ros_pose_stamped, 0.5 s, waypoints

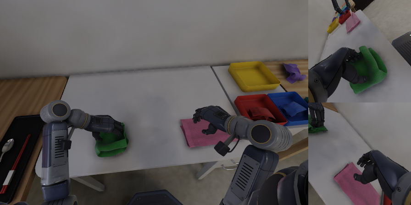R 365 -213 877, 19 9 -98, 89 40 21, 32, tips 15 23 124, 21 70 125, 4 70 125, -13 71 122, -27 73 109. L 394 156 789, 0 -3 -100, -11 99 -3, 65, tips 15 -7 124, 21 -86 125, 4 -87 125, -13 -87 121, -28 -89 109. Base. Head -6 52. Camera 107 -7 1370, 62 -6 -78, -10 -100 0
right_pose: {position: {x: 0.3648, y: -0.2127, z: 0.8773}, orientation: {x: 0.541, y: 0.834, z: 0.090, w: 0.057}}
right_gripper: {position: 0.0319}
right_thumb: {thumb_x: 0.0151, thumb_y: 0.0233, thumb_z: 0.1245}
right_index: {index_x: 0.0211, index_y: 0.0705, index_z: 0.1253}
right_middle: {middle_x: 0.0041, middle_y: 0.0701, middle_z: 0.1249}
right_ring: {ring_x: -0.0127, ring_y: 0.0707, ring_z: 0.1217}
right_little: {little_x: -0.0273, little_y: 0.0730, little_z: 0.1093}
left_pose: {position: {x: 0.3935, y: 0.1559, z: 0.7891}, orientation: {x: 0.053, y: -0.998, z: 0.015, w: 0.002}}
left_gripper: {position: 0.0645}
left_thumb: {thumb_x: 0.0146, thumb_y: -0.0070, thumb_z: 0.1244}
left_index: {index_x: 0.0211, index_y: -0.0864, index_z: 0.1252}
left_middle: {middle_x: 0.0040, middle_y: -0.0867, middle_z: 0.1252}
left_ring: {ring_x: -0.0129, ring_y: -0.0865, ring_z: 0.1214}
left_little: {little_x: -0.0278, little_y: -0.0886, little_z: 0.1094}
base: {forward: 0.0000, left: 0.0000, turn_left: 0.000}
head: {pan: -0.098, tilt: 0.899}

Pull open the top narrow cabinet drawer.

right_pose: {position: {x: 0.3649, y: -0.2127, z: 0.8772}, orientation: {x: 0.541, y: 0.834, z: 0.090, w: 0.057}}
right_thumb: {thumb_x: 0.0152, thumb_y: 0.0230, thumb_z: 0.1245}
right_index: {index_x: 0.0211, index_y: 0.0702, index_z: 0.1260}
right_middle: {middle_x: 0.0041, middle_y: 0.0705, middle_z: 0.1249}
right_ring: {ring_x: -0.0126, ring_y: 0.0705, ring_z: 0.1216}
right_little: {little_x: -0.0270, little_y: 0.0727, little_z: 0.1093}
left_pose: {position: {x: 0.3929, y: 0.1555, z: 0.7773}, orientation: {x: 0.053, y: -0.998, z: 0.015, w: 0.002}}
left_gripper: {position: 0.0499}
left_thumb: {thumb_x: 0.0153, thumb_y: -0.0114, thumb_z: 0.1242}
left_index: {index_x: 0.0211, index_y: -0.0814, index_z: 0.1251}
left_middle: {middle_x: 0.0039, middle_y: -0.0830, middle_z: 0.1248}
left_ring: {ring_x: -0.0129, ring_y: -0.0827, ring_z: 0.1214}
left_little: {little_x: -0.0278, little_y: -0.0866, little_z: 0.1094}
base: {forward: 0.0000, left: -0.0003, turn_left: 0.000}
